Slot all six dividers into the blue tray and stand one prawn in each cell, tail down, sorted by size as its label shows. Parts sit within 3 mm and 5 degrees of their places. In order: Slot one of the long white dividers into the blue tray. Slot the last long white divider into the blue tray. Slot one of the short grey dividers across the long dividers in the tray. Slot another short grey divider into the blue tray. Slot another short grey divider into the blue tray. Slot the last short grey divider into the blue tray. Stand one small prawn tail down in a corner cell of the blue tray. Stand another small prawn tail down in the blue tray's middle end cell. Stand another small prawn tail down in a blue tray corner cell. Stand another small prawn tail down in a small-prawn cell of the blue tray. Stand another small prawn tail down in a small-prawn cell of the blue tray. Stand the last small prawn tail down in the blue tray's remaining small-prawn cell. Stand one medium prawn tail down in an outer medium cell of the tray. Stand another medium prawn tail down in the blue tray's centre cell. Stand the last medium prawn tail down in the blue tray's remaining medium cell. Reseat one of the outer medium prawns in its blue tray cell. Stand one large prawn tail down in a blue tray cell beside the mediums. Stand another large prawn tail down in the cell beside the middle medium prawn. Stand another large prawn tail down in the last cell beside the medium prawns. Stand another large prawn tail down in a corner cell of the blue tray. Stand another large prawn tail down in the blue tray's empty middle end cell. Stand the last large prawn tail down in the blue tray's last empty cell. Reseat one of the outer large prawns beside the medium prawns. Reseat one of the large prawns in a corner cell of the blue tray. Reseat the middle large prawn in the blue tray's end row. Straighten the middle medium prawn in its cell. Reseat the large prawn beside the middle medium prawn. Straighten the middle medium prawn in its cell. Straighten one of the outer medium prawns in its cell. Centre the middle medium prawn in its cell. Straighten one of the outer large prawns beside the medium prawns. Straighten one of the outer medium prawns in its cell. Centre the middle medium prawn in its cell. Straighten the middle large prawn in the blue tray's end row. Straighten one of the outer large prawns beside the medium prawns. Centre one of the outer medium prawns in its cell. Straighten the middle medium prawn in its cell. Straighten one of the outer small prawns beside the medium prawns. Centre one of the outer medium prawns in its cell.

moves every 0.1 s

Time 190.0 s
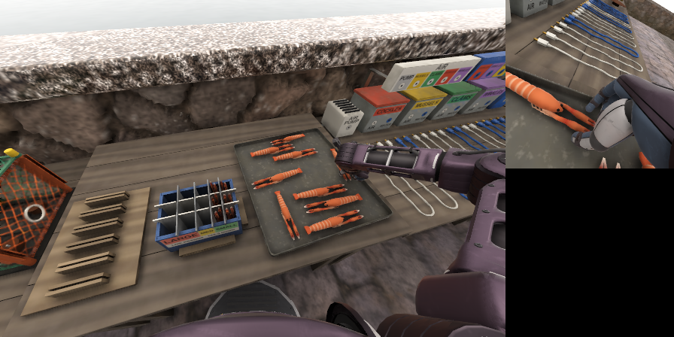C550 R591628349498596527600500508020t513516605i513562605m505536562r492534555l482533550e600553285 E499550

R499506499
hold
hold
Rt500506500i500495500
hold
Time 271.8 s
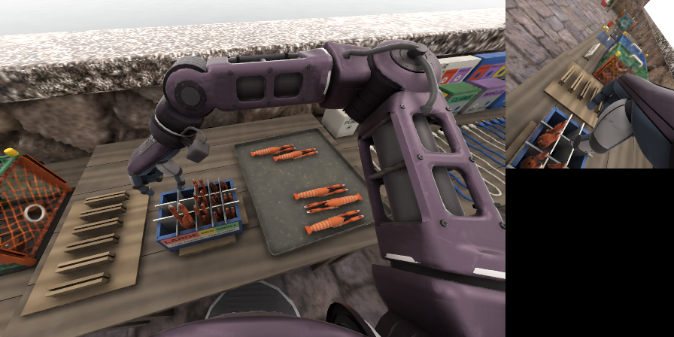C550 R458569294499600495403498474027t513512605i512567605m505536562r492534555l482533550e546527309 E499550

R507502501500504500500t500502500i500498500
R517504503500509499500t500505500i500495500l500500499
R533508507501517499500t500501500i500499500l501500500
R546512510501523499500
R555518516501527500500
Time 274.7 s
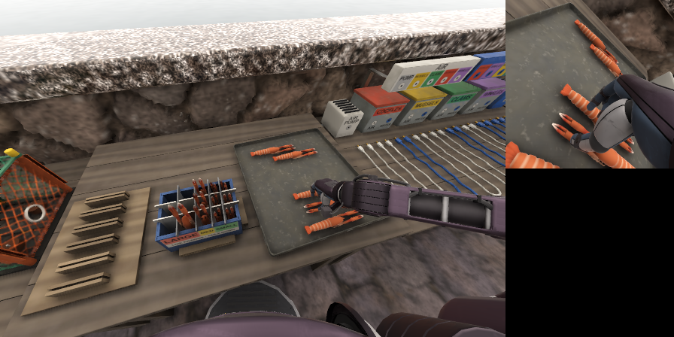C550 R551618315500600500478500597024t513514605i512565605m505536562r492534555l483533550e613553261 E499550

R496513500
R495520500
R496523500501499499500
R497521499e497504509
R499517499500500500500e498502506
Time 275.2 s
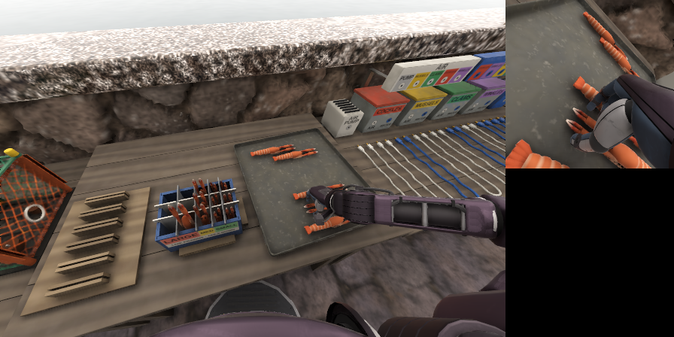C550 R549627314500600500477500597024t513514605i512565605m505536562r492534555l483533550e611556266 E499550

R499509500e498503503
Re500502500
hold
Rt500505500i500495500
hold
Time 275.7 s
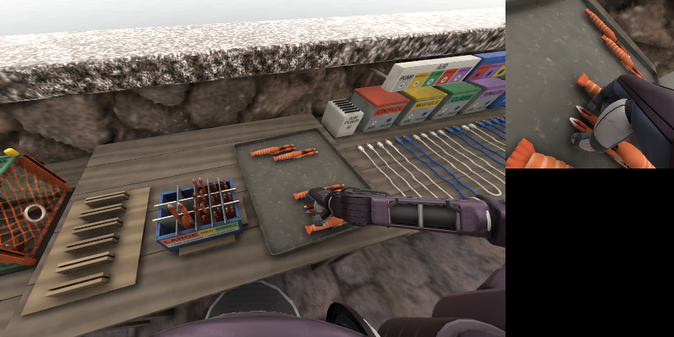C550 R549629315500600500477500597021t513516605i512563605m505536562r492534555l483533550e611557267 E499550

Rt500505500i500495500
Rt500505500i500495500
Rt500501500i500498500
Rt500505499i501494499m500500499r500500499l500500499
Rt500507498i501492498m500500497r500500497l500500498
Rt500509498i501491498
Rm500500497l500500498
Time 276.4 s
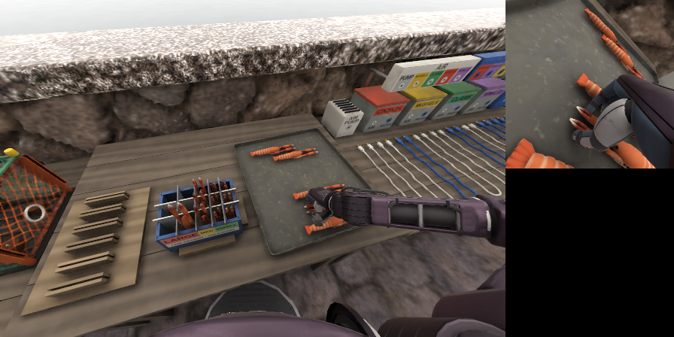C550 R549629315500600500477500597016t513519604i513559605m506536559r492534553l482533548e611557267 E499550

Rm500500497r500500498l500500498
Rr500500498
Rm500500497r500500498l501501498
R499496500
R499488500r500501498l500501498
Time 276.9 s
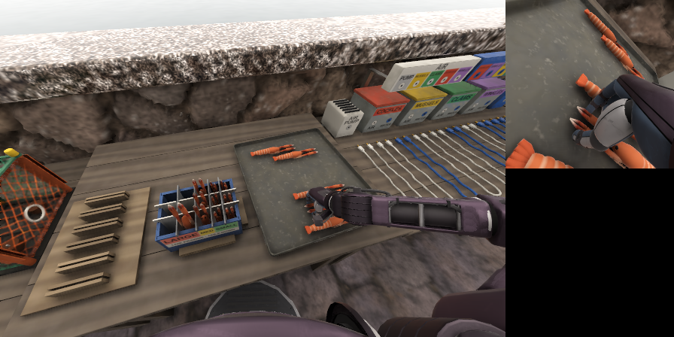C550 R549628315500600500477500597016t513519604i512559605m506537555r492534550l483534545e611556267 E499550

R500477501
R501465502
R502454505
R503444509m500501499r500501499l500501500
R503440511
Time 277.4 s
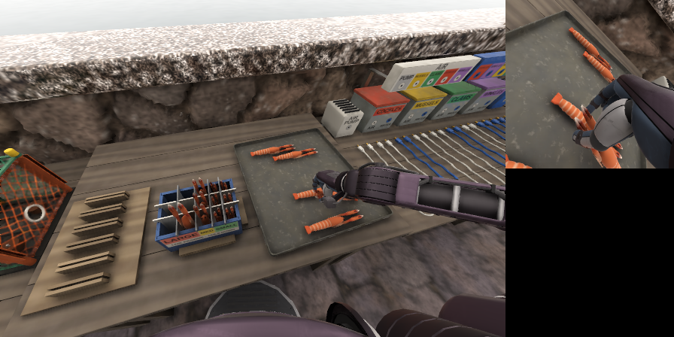C550 R551607317500600500477500597017t513519604i512559605m506537554r492535549l482535544e613551261 E499550

R504440511
R503448508
R503459503e500487495
R502464500
R501464498
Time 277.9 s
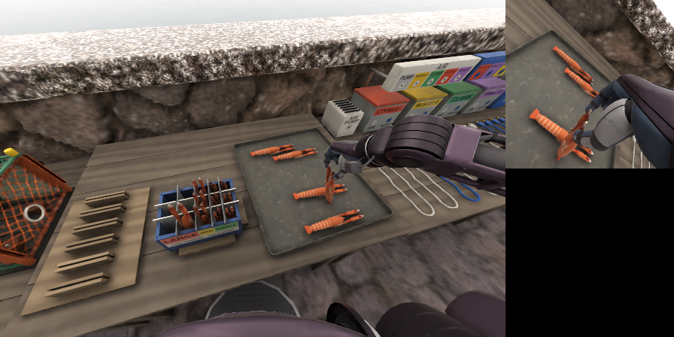C550 R553584320500600500477500597016t512519604i512559605m506538554r492536548l482535544e614544258 E499550

R493459497500497500500
R480453495500491500500
R465451494499484500500
R454454492499480501500e483467523
R448457491499477502500t502509499e480466524
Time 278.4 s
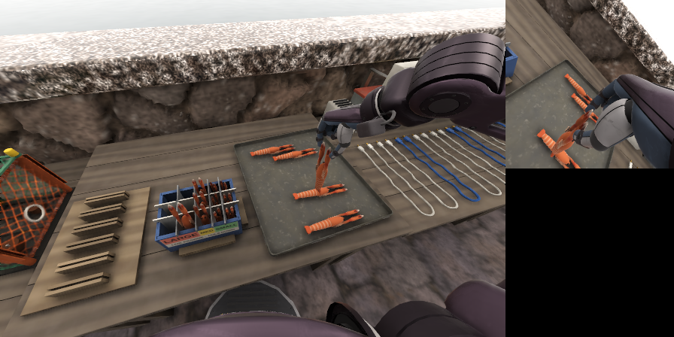C550 R539562317499600499456501590016t512519604i513559605m506538554r492536548l482535544e609533265 E499550

R447459491499476502500e477467524
R447459491499475502500
R446460491499475502500
R444464490499474502500
R440470490498473502500
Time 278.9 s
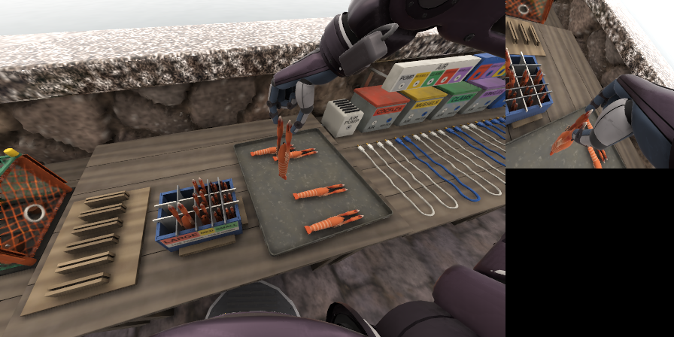C550 R512543312498600496422501563016t514519605i512559605m506538554r492536548l482535544e595517278 E499550

R437480489498471501500e456483533
R435490489498471501500t499508498e452488534
R434496488499470501500e447495535
R433499488498470501500e442501534
R434500489498470501500e438505531
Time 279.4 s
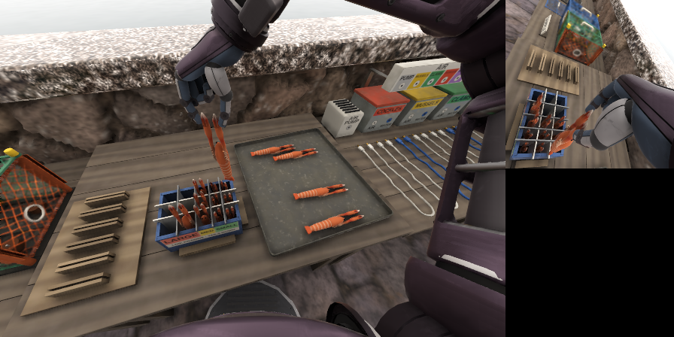C550 R480539307500600492401501517016t512519605i512559605m506538554r492536548l482535544e570512295 E499550

R436501489498471501500e435507526
R443501489499474501500e440509519
R453500490499479501500e448509512
R465500492500484501500e459506506
R477500495500489501500e473501501
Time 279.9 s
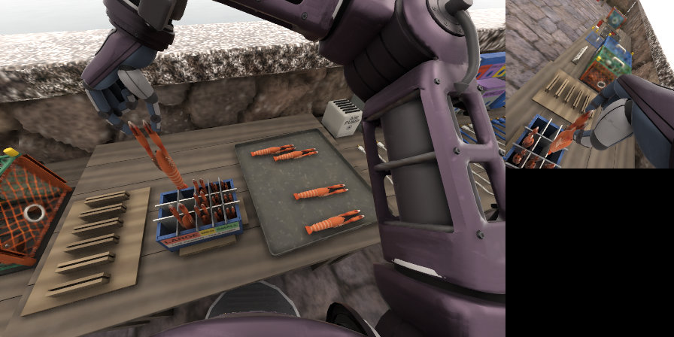C550 R457539302503600491402500479016t512519605i512559605m506538554r492536548l482535544e542515304 E499550

R486500497500493501500e484499499
R494499498e493499499
Rt502508498
hold
hold
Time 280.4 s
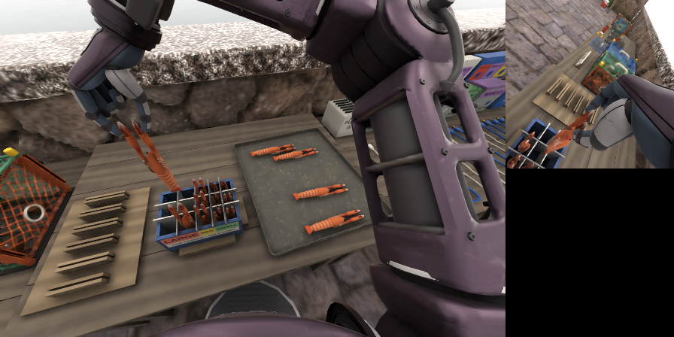C550 R454539302502600490403500474016t513519604i512559605m506538554r492536548l482535544e537515304 E499550

hold
hold
hold
R500500498
hold
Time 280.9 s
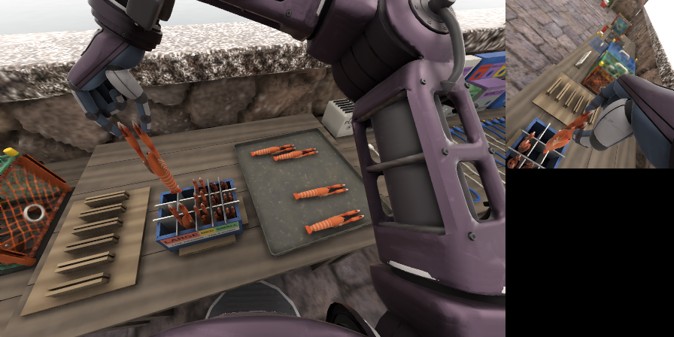C550 R454539302502600490403500475016t514519604i512559605m506538554r492536548l482535544e538515304 E499550

hold
hold
R500506500
R501513500499500500500
R501521500498500500500
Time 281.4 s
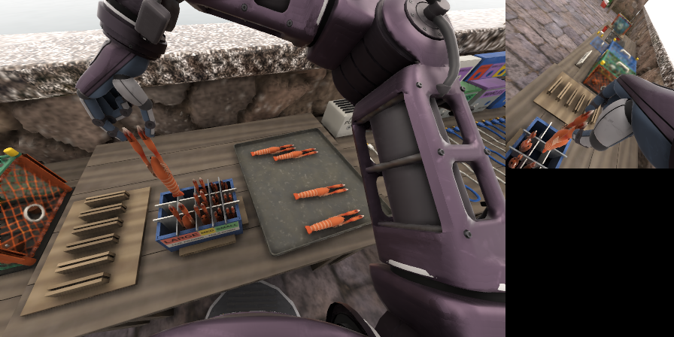C550 R455542302502599490403499475016t514519604i512559605m506538554r492536548l482535544e538517305 E499550

R501525500497500500500
R501528500t499508499
R501528500498500500500
R501524500e505511505
R501519499499500500500e504507503
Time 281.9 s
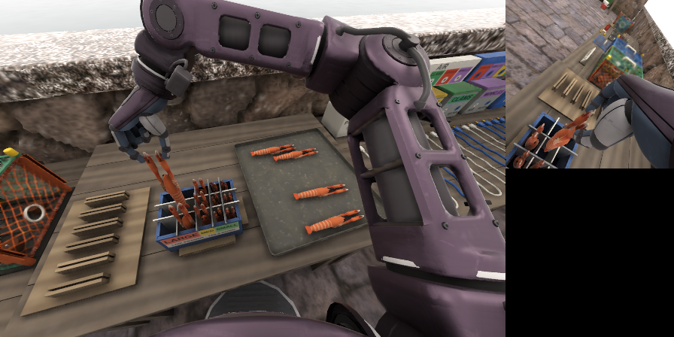C550 R456555302502599486403498475016t512519605i512559605m506538554r492536548l482535544e541525308 E499550

R500510499
hold
hold
hold
hold
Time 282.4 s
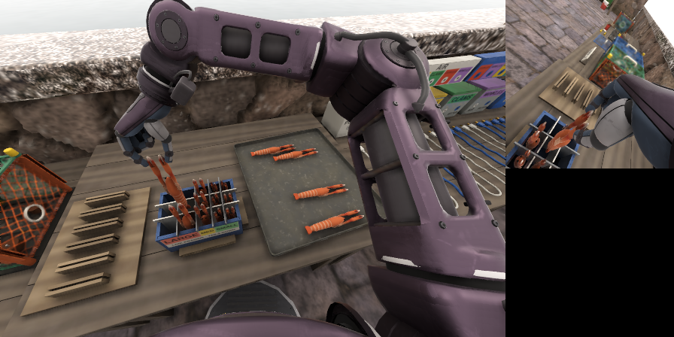C550 R456557302502599486403498475016t512519605i513559605m506538554r492536548l482535544e541525308 E499550

hold
R499506499t502508498
R499513499501500500500
R499525499
R500533498502500500500
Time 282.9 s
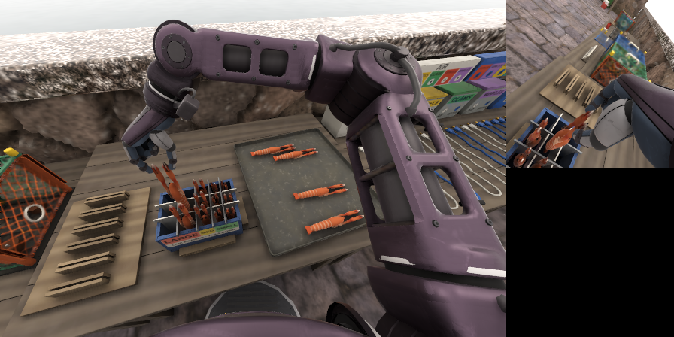C550 R456564303502599487403499475016t513519604i512559605m506538554r492536548l482535544e542528309 E499550

R500539498502500500500
R499539498503500500500e501514504
R499537498503500499500e500511503
R499532498e500509502
R499523499501500500500
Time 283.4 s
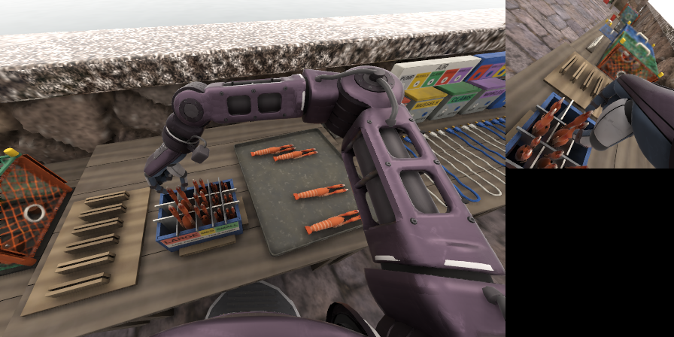C550 R456582302503600490403500474016t513519604i512559605m506538554r492536548l482535544e542535311 E499550

R499514499t500507499i501493499
R500506499t500506499i501494499m500500501
Rt500507499i501493499r500500501l500499500
Rt500508499
Ri501492498
Rr499500499
R499500500t500508498m500500499l500501500
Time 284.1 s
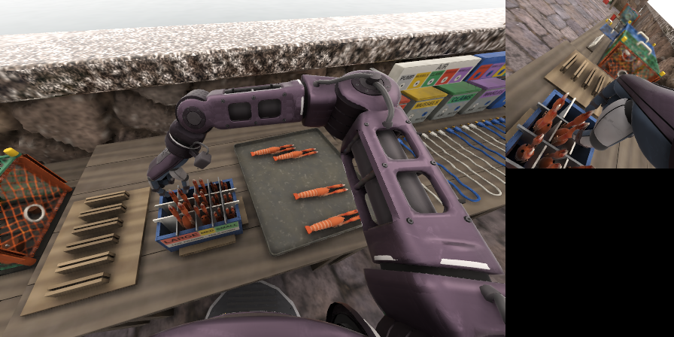C550 R456584302502600491403500474016t513519605i513559605m506538555r491536549l482534544e542536312 E499550

R499497501i501493499
R499496501
R499497502
R499500501
R499504500
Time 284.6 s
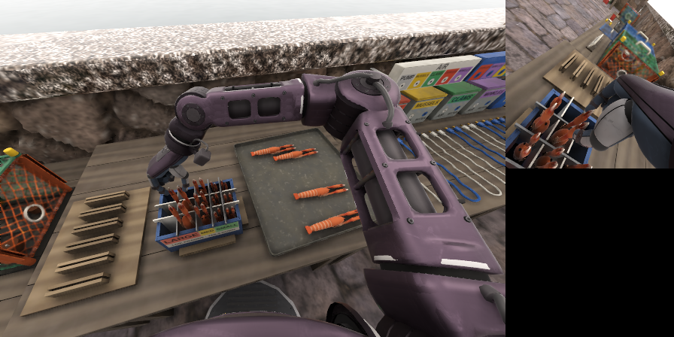C550 R455583303502600491403500474016t513520604i513559605m506538554r491536548l481535544e542536312 E499550

R499505499
hold
hold
R500502498
R500502497t500506499i500494499
Rt500502500i500498500
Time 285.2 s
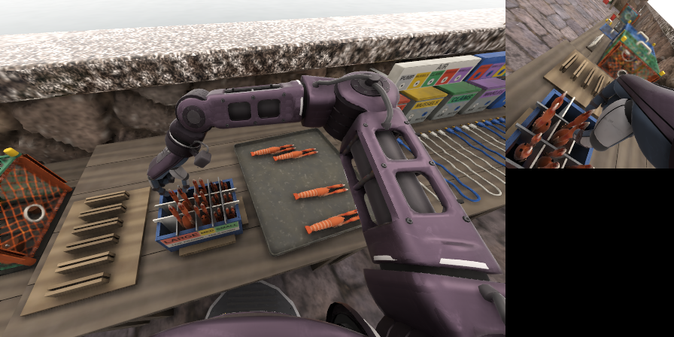C550 R455584303502600491403500474016t513520604i513559605m506537554r491536548l481535544e542537312 E499550

Rt500499500i500501500
Rt500497500i500503500
Rt500495500i500505500
Rt500494500i500506500m500499504r500498502l500500501
Rt500496500i500504500m500500505r500498503l501498503
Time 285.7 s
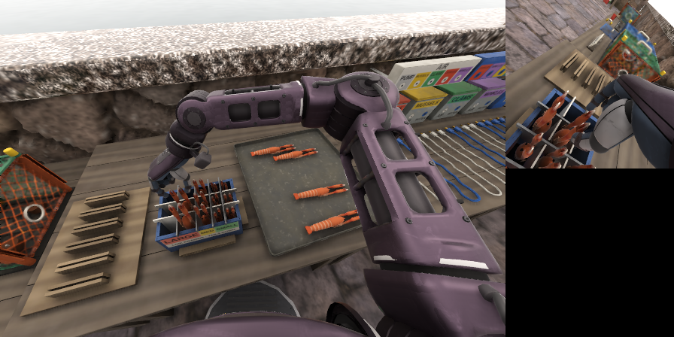C550 R456584302502600491403500474024t513514604i513565606m506537555r491535549l481535544e542537312 E499550

Rm500500505r500500502l500499503
R500498499m500500504r500500502
R500492499m500499503l500500501
R499483499r500500502l501500501
R499473500m500500501l501500501
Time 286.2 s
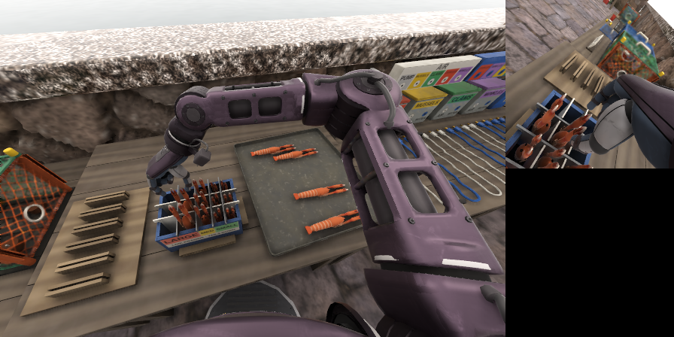C550 R456582302502600491403500474026t513512604i512567605m506536562r491534552l482534548e543536311 E499550

R498467502r500500502l500500501
R498470504l500500501e497484496
R497477506r500500502l500500501
R498487504
hold
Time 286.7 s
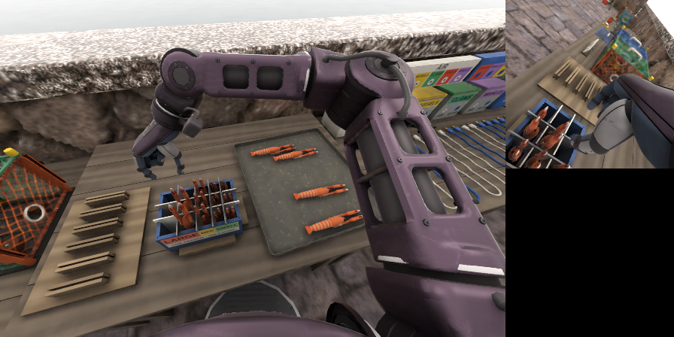C550 R455569305502600491403500474027t513512604i512567605m506536562r491534555l482534549e542530310 E499550

hold
hold
R501507497502501500500
R502515495505501501500
R503522494507501501500
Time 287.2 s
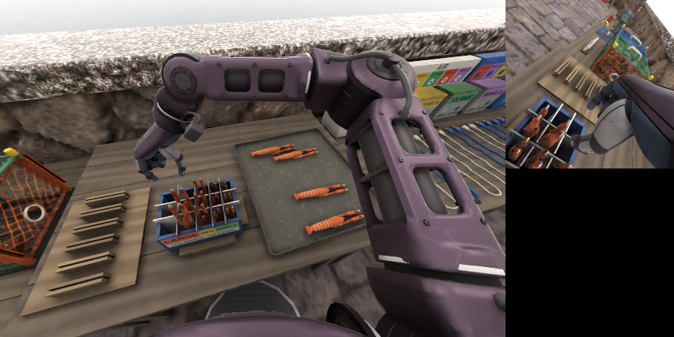C550 R455572304502600494403500475027t513512604i512567605m506536562r491534555l482534549e543530310 E499550

R504525494507501502500
R503525496
R501523497
R499520499
R499516499e499504501
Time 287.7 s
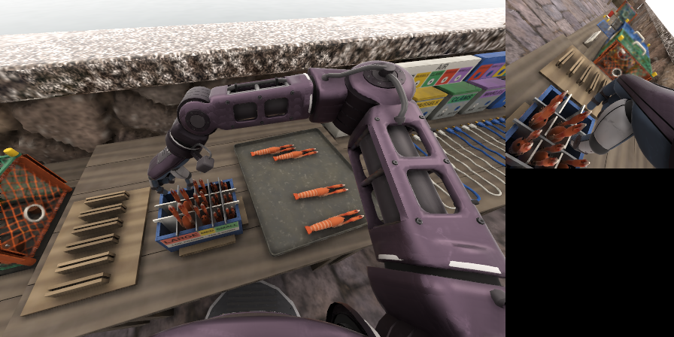C550 R457583303500600500403500476027t513512604i512567605m506536562r491534555l482534549e545534311 E499550

R499510499
hold
hold
Rt500505500i500495500l501499501
hold
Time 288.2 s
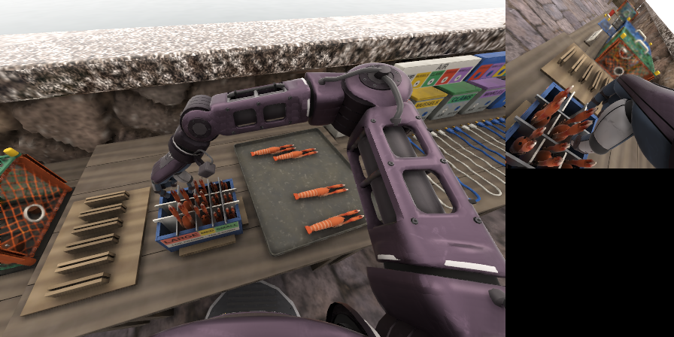C550 R456586303500600500403500476025t513513604i512565606m506536562r491534555l482533550e544534311 E499550

Rt500505500i500494500
Rt500504500i500494500
Rt500504500i500494500
Rt500501500i500497500
Rt500506499i501494498m500500499r500500499l500500499
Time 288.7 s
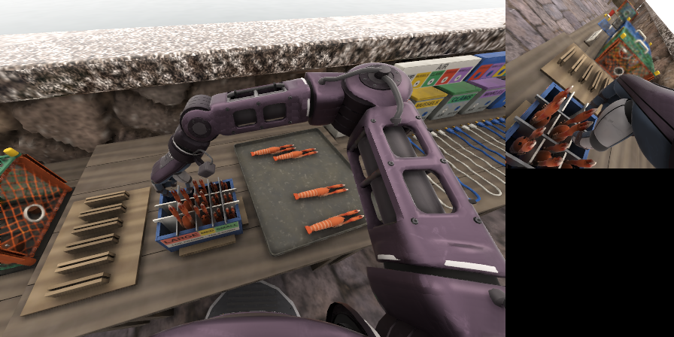C550 R456586303500600500403500476018t513517605i512559606m506536562r491534555l482533550e544534311 E499550

R500500499t500507499i501492498m500500497r500500497l500500498
Rt500509498i501491498
Rt501509498m500500497l501500498
Rm500500497r500500498l501500498
Rt501508499r500500498
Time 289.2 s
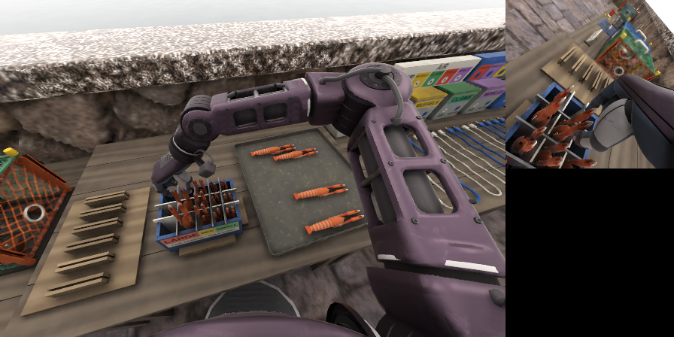C550 R457586303500600500403500476017t513518604i512559605m506537557r491534552l483533547e544534311 E499550

Rm500500497r500500498l500500498
hold
R499498499r500501498l500501498
R497494499
R496486499
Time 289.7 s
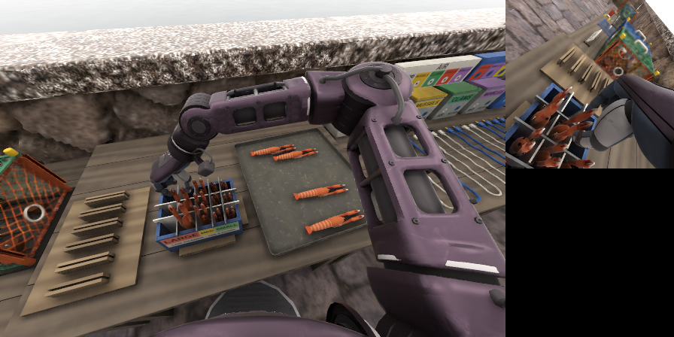C550 R456584303500600499403500476017t513518605i512559605m506537555r492535549l482534544e544534311 E499550

R497476499
R498468499m500501499r500501499l500501499
R499462499
R499460499
R499461499e499479493
